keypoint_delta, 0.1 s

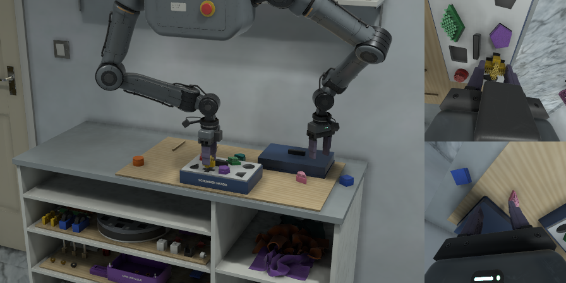R 402 810 2094, 0 100 0, -84 0 -55, 56. L -6 824 2065, 0 100 0, -38 0 -92, 45. Base. Camera 928, 0 34 94, 100 -1 0

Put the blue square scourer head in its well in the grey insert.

R555515493501501501500501502 L499507500503500510496500491 B500500500
